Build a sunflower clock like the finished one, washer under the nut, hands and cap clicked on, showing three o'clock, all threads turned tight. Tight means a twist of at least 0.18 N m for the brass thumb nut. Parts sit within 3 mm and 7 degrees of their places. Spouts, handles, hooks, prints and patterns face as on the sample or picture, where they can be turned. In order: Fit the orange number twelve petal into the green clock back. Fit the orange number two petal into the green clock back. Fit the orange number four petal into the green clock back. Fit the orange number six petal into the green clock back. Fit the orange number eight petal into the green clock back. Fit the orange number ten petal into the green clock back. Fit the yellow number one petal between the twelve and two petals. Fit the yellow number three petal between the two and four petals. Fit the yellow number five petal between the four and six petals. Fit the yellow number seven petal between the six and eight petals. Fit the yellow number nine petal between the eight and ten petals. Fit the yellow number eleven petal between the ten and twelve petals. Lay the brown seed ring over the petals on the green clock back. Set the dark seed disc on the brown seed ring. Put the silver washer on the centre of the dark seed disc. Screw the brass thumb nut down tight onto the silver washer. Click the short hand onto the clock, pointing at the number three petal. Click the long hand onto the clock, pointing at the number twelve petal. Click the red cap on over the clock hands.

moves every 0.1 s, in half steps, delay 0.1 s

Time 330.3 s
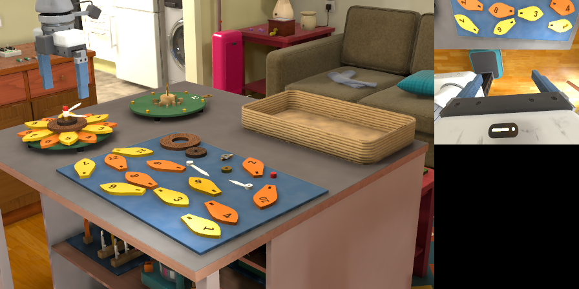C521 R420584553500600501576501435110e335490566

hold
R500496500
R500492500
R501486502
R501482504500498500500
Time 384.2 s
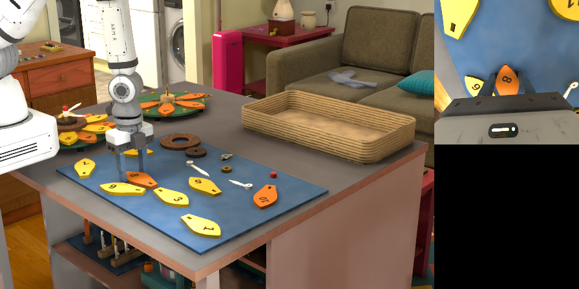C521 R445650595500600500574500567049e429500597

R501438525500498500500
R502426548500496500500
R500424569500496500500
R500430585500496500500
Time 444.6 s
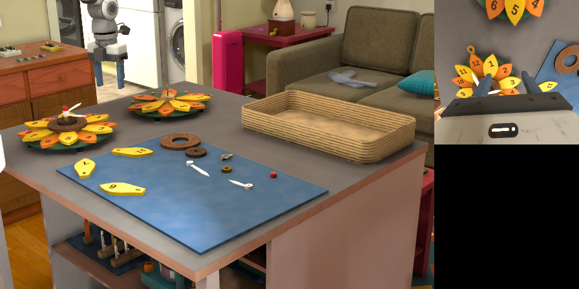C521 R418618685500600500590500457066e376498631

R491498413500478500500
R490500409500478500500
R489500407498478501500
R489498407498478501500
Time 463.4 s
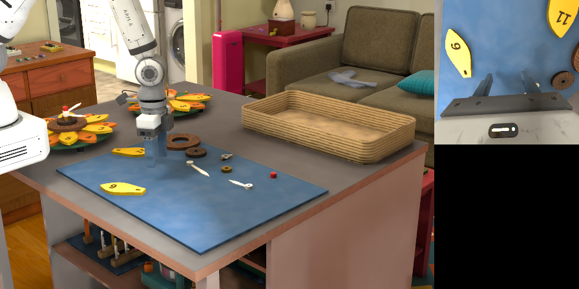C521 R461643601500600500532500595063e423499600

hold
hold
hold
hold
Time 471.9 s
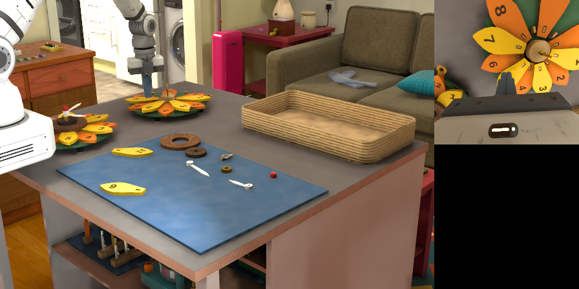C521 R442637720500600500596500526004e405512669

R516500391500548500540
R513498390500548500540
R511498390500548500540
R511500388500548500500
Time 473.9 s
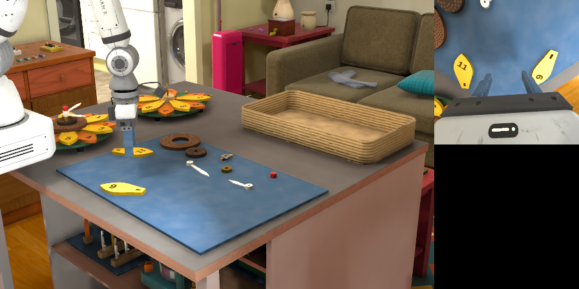C521 R442637601500600501501501400066e415490604

R483506401498542501500
R486514417498536501500
R492520438498526501500
R495522462498516501500
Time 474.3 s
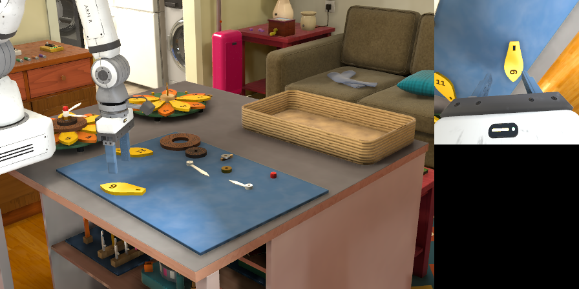C521 R439639582500600501472501404066e414491590

R497520482498508501500
R500516494
hold
R500502500
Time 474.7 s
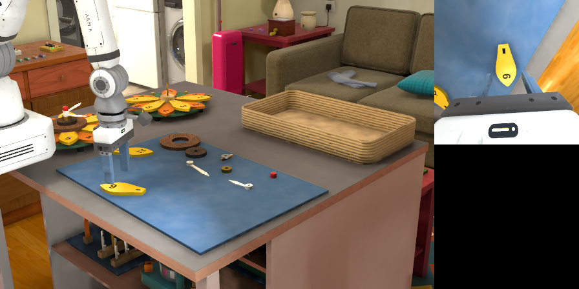C521 R438643578500600500467500406066e417494585

hold
hold
hold
R501508502
R502518501
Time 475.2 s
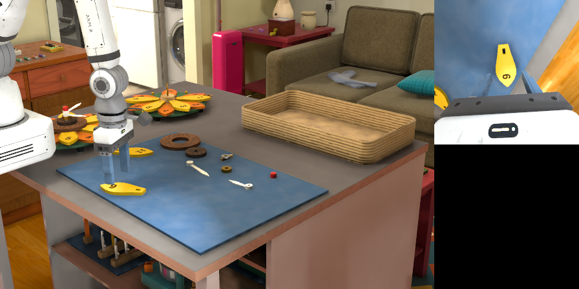C521 R438643578500600500467500406066e417494585

R504526501
R502530501502498499500
R501528502
R500522500
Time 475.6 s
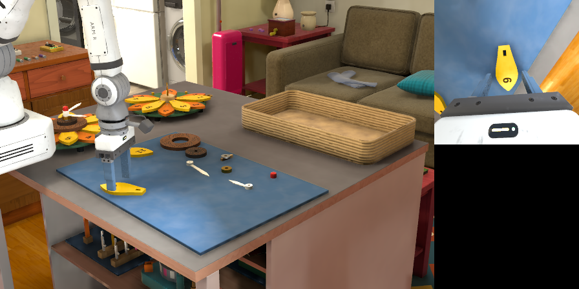C521 R439648578500600500468500405066e422498584

R500512500
hold
hold
R500500500500500500460
R500500500500500500460
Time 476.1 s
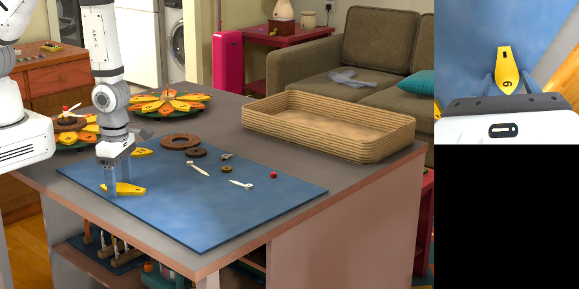C521 R439651578500600501468500405066e425501583

R500500500500500500460
R500500500500500500460
R500500500500500500460
R500500500500500500490
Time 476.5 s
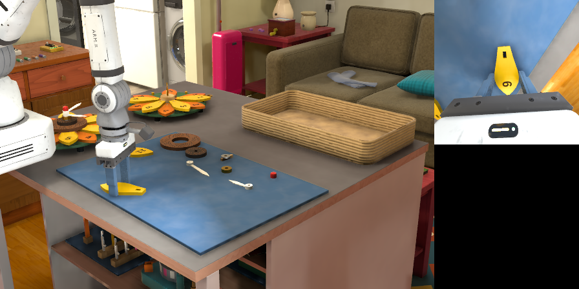C521 R439651578500600501468500405052e425501583

R500500500500500500490
R500500500500500500490
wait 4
R500490500
R500474500
R501454502
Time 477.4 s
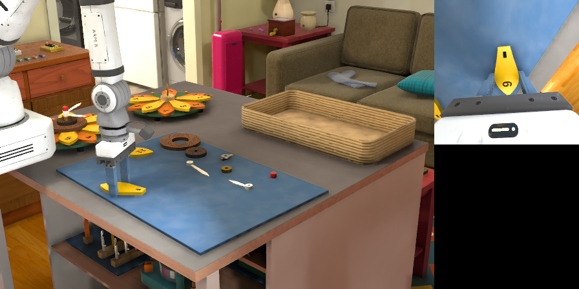C521 R439651578500600501468500405052e424500583

R501438510
R504426528500504500500
R508422550500506500500
R513430573500508500500
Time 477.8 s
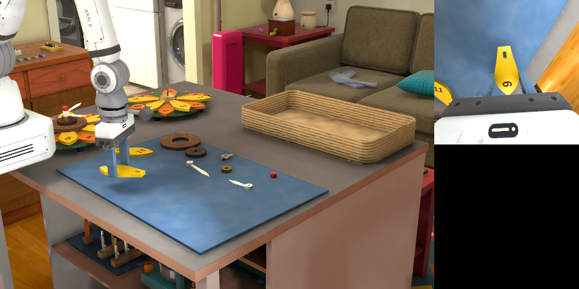C521 R439638581500600500467500406052e413491589

R516444591500510500500
R518464603500512500500
R519482607502512499500
R518494609502512499500
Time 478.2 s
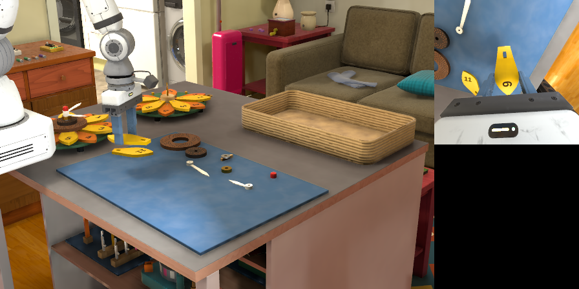C521 R442626599500600499460499408052e402484602

R518498609502512499500
R516500612502512501500
R516502610502512501500
R516502610502512499500
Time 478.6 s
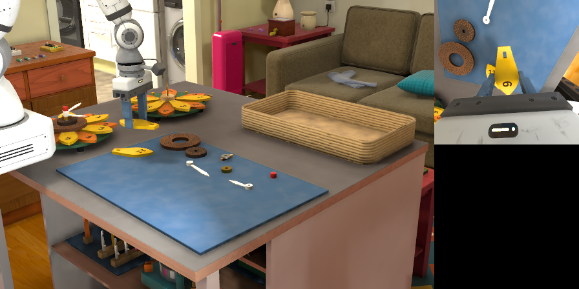C521 R445625622500600499452499412052e403484614

R512502611502512499500
R510502612502512499500
R510502610502512499500
R510502610502512499500
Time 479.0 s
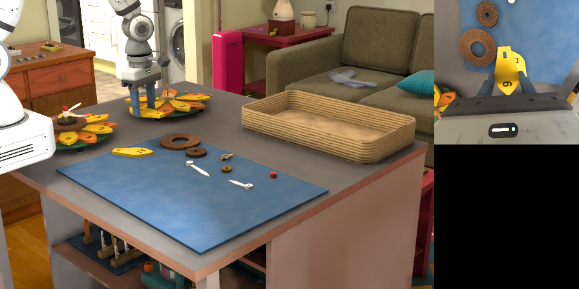C521 R448625646500600499444500417052e405487625

R507502608502512501500
R505502609502512501500
R505502609502512499500
R503500610500512500500
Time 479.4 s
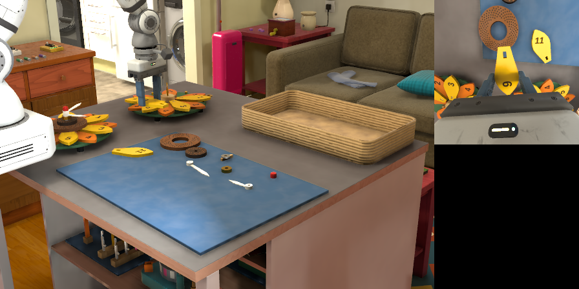C521 R449625669500600500437500422052e406491637

R501500608500510500500
R499500609502510499500
R496500607502512499500
R494500608502512499500
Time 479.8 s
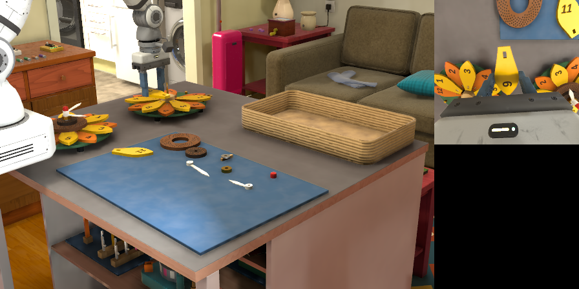C521 R450625693500600500431500428052e406497649

R494500608502512499500
R494500606502512499500
R492500607500512500500
R490500607500512500500
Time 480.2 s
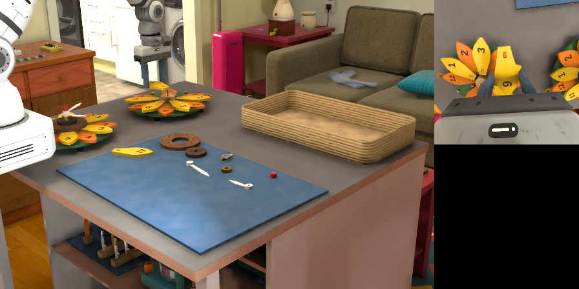C521 R448625716500600500424500434052e406505661

R490500607502512499500
R490500607502512499500
R489500603502512499500
R490504595502510499500
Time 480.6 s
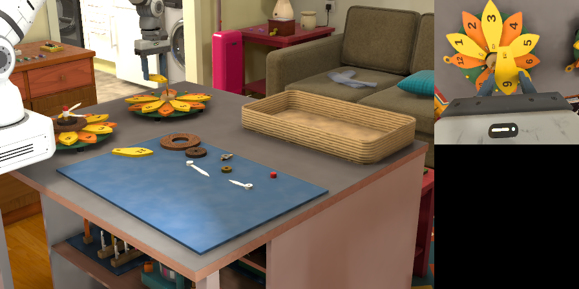C521 R446625739500600500419500442052e405516674

R492508579502508499500
R494522556500506500500
R496534537500504500500
R499540517
